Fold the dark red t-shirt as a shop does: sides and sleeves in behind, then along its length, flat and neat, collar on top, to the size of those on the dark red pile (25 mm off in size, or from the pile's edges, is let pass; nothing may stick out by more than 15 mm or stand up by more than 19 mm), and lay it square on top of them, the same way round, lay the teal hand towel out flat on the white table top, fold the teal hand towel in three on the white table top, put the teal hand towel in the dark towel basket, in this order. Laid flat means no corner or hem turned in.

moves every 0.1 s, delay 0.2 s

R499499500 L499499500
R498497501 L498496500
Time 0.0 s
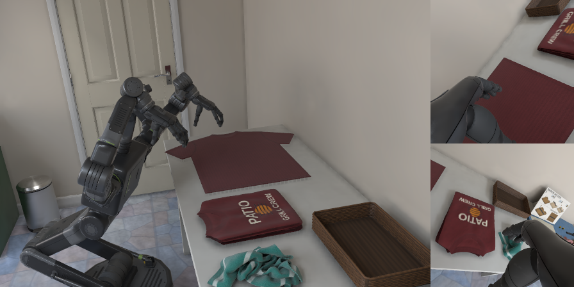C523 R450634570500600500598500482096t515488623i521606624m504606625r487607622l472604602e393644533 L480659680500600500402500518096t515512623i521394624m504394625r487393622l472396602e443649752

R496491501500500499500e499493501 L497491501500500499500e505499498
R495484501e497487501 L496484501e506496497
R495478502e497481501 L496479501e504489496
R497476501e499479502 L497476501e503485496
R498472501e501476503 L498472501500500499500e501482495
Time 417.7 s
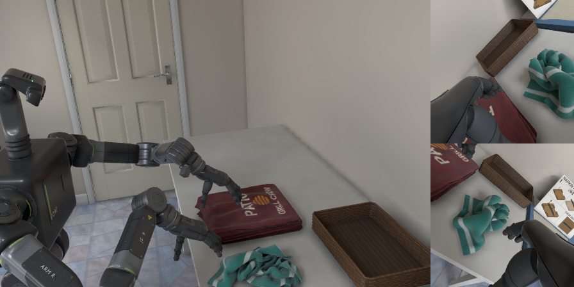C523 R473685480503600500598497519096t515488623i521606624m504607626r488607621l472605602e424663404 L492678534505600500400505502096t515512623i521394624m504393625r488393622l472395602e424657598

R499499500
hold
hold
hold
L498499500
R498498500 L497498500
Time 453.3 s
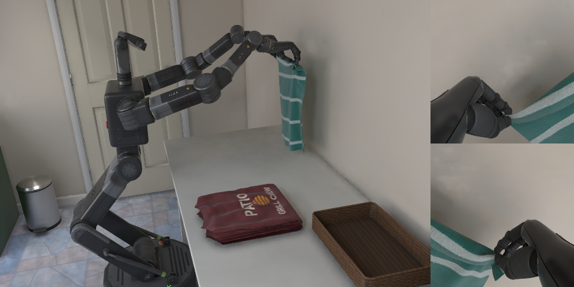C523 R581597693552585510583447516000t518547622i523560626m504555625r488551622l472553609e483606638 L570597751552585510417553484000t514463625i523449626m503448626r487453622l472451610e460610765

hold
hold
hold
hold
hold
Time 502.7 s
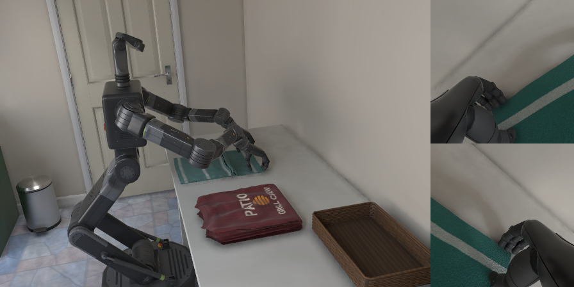C523 R535718680502600500598498518045t515517624i521577625m504576625r488578622l472580609e474662605 L525718739503600500402503483045t515483624i521423625m504423625r488422622l472421609e435676781

hold
L499499500
L499500500
R499500500
L499501500
R499501500 L499501500
L499502500
hold
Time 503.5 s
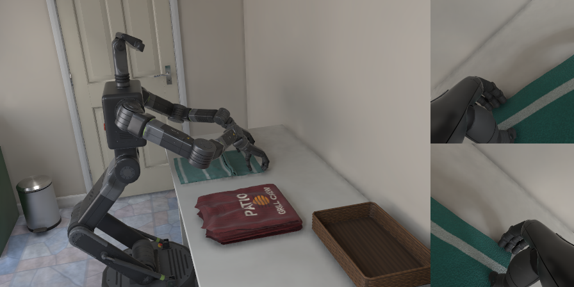C523 R535718680502600500598498518045t515517624i521577625m504576625r488578622l472580609e474663605 L525718739503600500402503483045t515483624i521423625m504423625r488422622l472421609e435676781

Rt501499500
hold
R500500500
hold
Rt501499501
R499500500
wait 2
R500500500 L500501501
R501500501 L501501501
R504500501 L504500501t501500500
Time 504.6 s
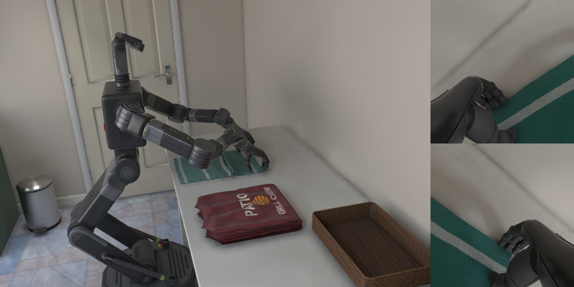C523 R535718680502600500598498518045t515517625i521577625m504576625r488578622l472580609e474663605 L525719739502600500402502483045t515483624i521423625m504423625r488422622l472421609e435676781

R506500501 L506501501
R509500501 L508501502
R510500502t501501499 L509500502
R511500502 L511500502t501498500
R511499502t501502499 L511500502t501497500
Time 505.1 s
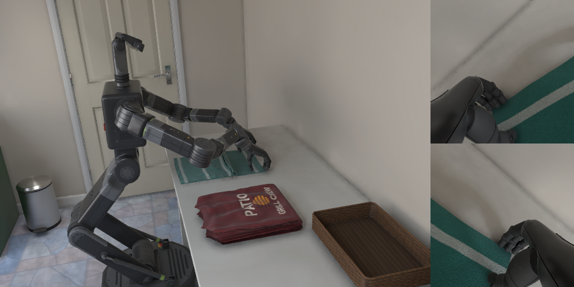C523 R537718681502600500598498518047t515515625i521577625m504576625r488578622l472580609e475662606 L527719739502600500402502483047t515485624i521423625m504423625r488422622l472421609e437675780

R511499502 L511500503
R510499502t500502500 L510500503t500497500
R510499502 L510500502t500497500
R511499502 L511500502
R511499502 L511500502
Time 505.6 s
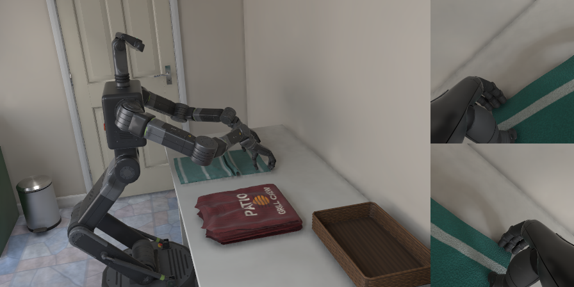C523 R544719682502600500598498518045t516516624i521577625m504576625r488578622l472580609e477662611 L533719740502600500402502483046t515484624i521423625m504423625r488422622l472421609e440674777

R511499501t499501500 L511500502
R511499502 L511500502t500498500
R511499502 L511500503500499499500
R511499502 L510500503
R511499502 L510500502
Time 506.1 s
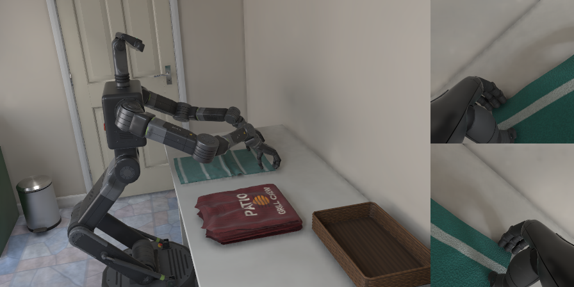C523 R549718683502600500598498518045t515517624i521577625m504576625r488578622l472580609e478661615 L539719741502600500402502483045t515483624i521423625m504423625r488422622l472421609e443672774

R510499502t500501501 L511500502t500498500
R510499501 L511500502
R511499502 L511500502
R511500502t500501500 L510500503
R510500501500500499500 L510500502
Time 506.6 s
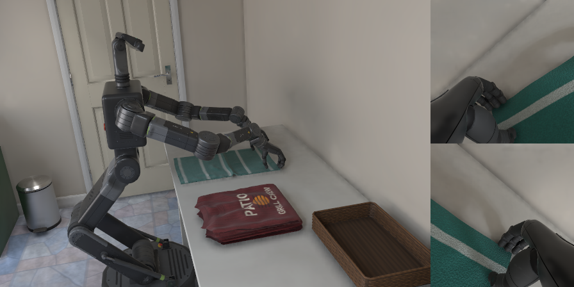C523 R556718685502600500598498518045t515517625i521577625m504576625r488578622l472580609e479660621 L545719742502600500402502482045t515483624i521423625m504423625r488422622l472421609e447669769

R508499501 L509500502t500499500
R507499501 L507500501
R505500501 L505500501
R503500501 L503500501
Rt501502499
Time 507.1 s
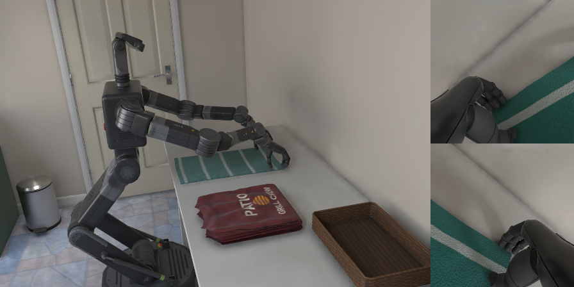C523 R561718685502600500598498518045t515516625i521577625m504576625r488578622l472580609e480659625 L550719743502600500402502482045t515483625i521423625m504423625r488422622l472421609e450667765

L500500501
hold
hold
R499494500 L499495500
R499488500 L499489500
R500481500t500500501 L499482501
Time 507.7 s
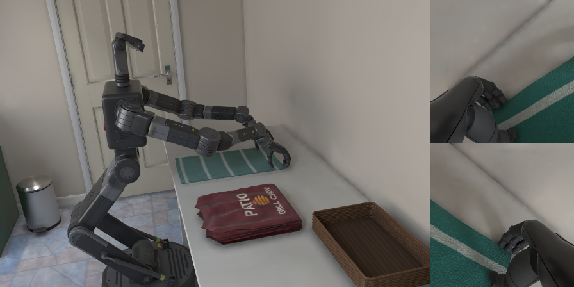C523 R562718686503600500598497518044t515517624i521577625m504576625r488578622l472580609e480659626 L551718743502600500402502482045t515483625i521423625m504423625r488422622l472421609e450667765

R498477499t500499500 L498477501t500501500
R495475499t500499500 L496474500
R492474499500499501500 L493473498500500501500
R489474498 L488474498
R485475498 L484475498
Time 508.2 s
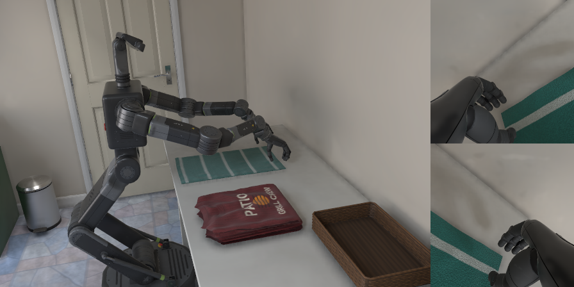C523 R560707685503600500598497518045t515517624i521577625m504576625r488578622l472580609e481655622 L549707743502600500402503482045t515483625i521423625m504423625r488422622l472421609e450664768

R479477498e500491483 L479477497500499501500
R475477497 L476477497
R471478496500500501500 L471479496e491498518
R467480495 L467480495
R463482495 L463483495500500501500
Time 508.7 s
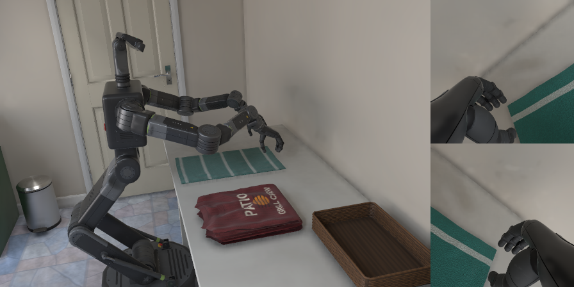C523 R550695683502600500598498518045t515517624i521577625m504576625r488578622l472580609e481651612 L539695742502600500402502481045t515483625i521423625m504423625r488422622l472421609e447664777

R460486494500499501500 L460485495
R461489495 L460488495
R464492495 L464491495500500501500
R471494496 L471495496
R479496497500500501500 L479497497
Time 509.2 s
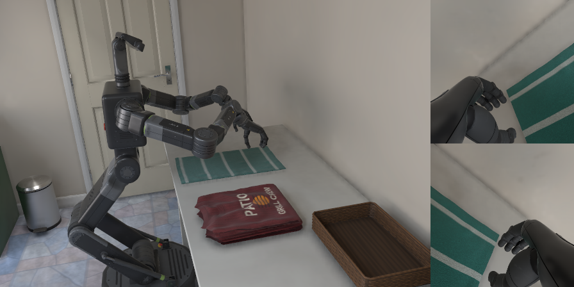C523 R530688680502600501598498519045t515517624i521577625m504576625r488578622l472580609e477651601 L519688739501600501402502481045t515483625i521423625m504423625r488422622l472421609e439666785

R489499499 L489498498
R496500500 L496499499
L499499500500500501500
hold
hold
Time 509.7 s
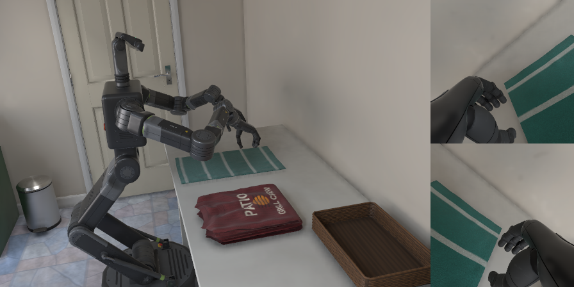C523 R525688679501600501598499519045t515517624i521577625m504576625r488578622l472580609e476652599 L514688738501600501402501481045t515483625i521423625m504423625r488422622l472421609e438667787

B494500500
B483500500
R497497500500500500500 B470500500
Re502495501 B458500499
B449500499
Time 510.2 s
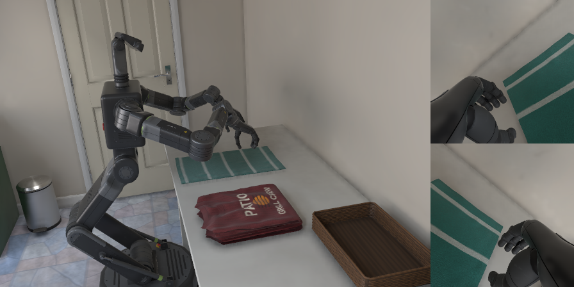C523 R520688678500600501598500519045t515517624i521577625m504576625r488578622l472580609e470651598 L508688737499600501402500481045t515483625i521423625m504423625r488422622l472421609e431667785

R498499499 B441501499
B436501500
B434500500
B435500500
B437500499
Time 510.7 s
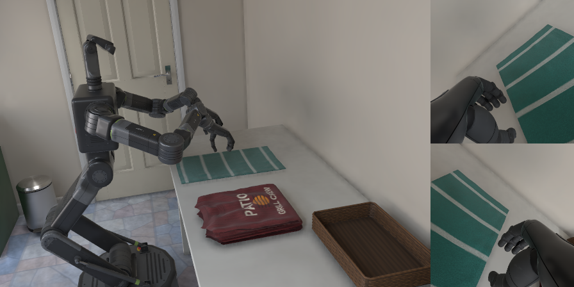C523 R487687672501600501598499519045t515517624i521577625m504576625r488578622l472580609e439650591 L476687730500600501402500481045t515483625i521423625m504423625r488422622l472421609e401667779

B442500499
B449500499
B459501500
B469501500
B480500500
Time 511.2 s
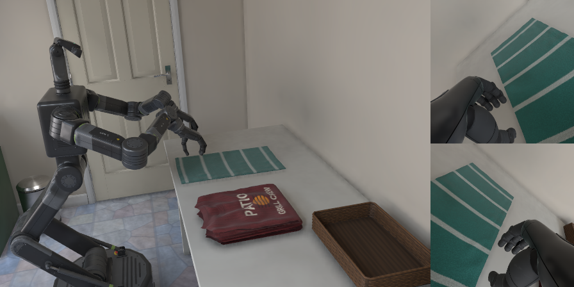C523 R458687666501600501598499519045t515517624i521577625m504576625r488578622l472580609e410650586 L447687724500600501402501481045t515483625i521423625m504423625r488422622l472421609e373667774

hold
hold
hold
hold
hold
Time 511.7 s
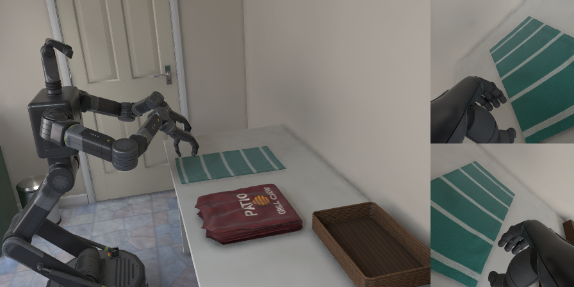C523 R454688665500600501598499519045t515517624i521577625m504576625r488578622l472580609e405650585 L443688724500600501402500481045t515483625i521423625m504423625r488422622l472421609e367667773

hold
hold
hold
hold
hold
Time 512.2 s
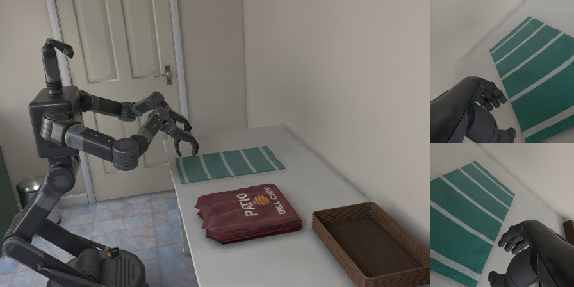C523 R454688665501600501598499519045t515517624i521577625m504576625r488578622l472580609e405650585 L443688724500600501402500481045t515483625i521423625m504423625r488422622l472421609e368667773

hold
hold
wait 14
R501502500 L501502501
R504505501 L503506501
R507510502 L506511502
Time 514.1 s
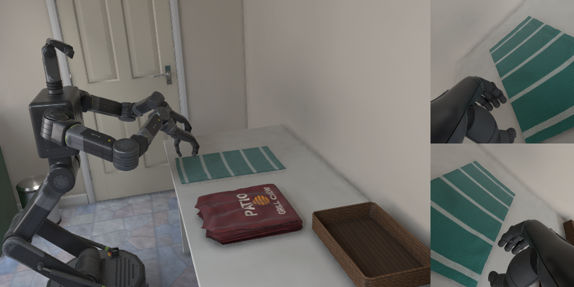C523 R454688665500600501598499519045t515517624i521577625m504576625r488578622l472580609e405650585 L443688724500600501402500481045t515483625i521423625m504423625r488422622l472421609e368667773

R509514503500500499500 L509514502500500499500
R510518503 L510518503
R510520503 L510520503500500499500
R510521503500500499500 L509521503500500499500
R508522503 L508521502
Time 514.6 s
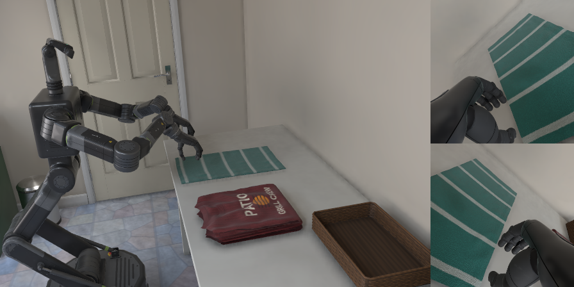C523 R458694667501600501598499519045t515517624i521577625m504576625r488578622l472580609e405653587 L447694725500600501402501481045t515483625i521423625m504423625r488422622l472421609e367669772

R506522502500500499500 L506521501500500499500
R504522501500500499500 L504522501500500499500
R502523501 L502522501500500498500
R501522501500500499500e498507503 L500523501
R500520500 L499521500
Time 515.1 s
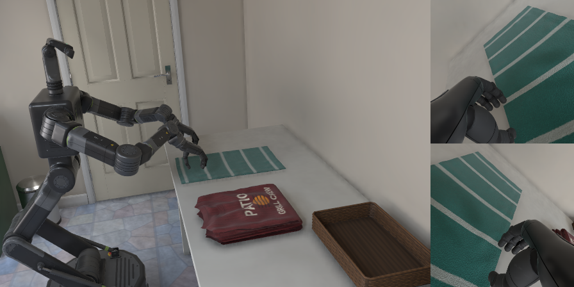C523 R463707668502600500598498519045t515517624i521577625m504576625r488578622l472580609e404660591 L452707726502600501402502481045t515483625i521423625m504423625r488422622l472421609e365674770

R499517500 L499517500
R499514499 L499513500
R499509500 L499509500
R499504500
L499501500
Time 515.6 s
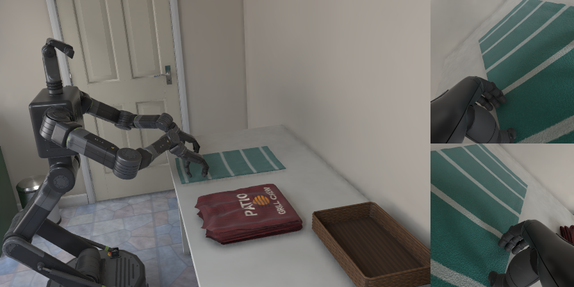C523 R463717668502600500598498519045t515517624i521577625m504576625r488578622l472580609e403663591 L452717726503600501402503481045t515483625i521423625m504423625r488422622l472421609e363677769

hold
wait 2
L499500500
R500500500
L499501500
R499501500 L500501500
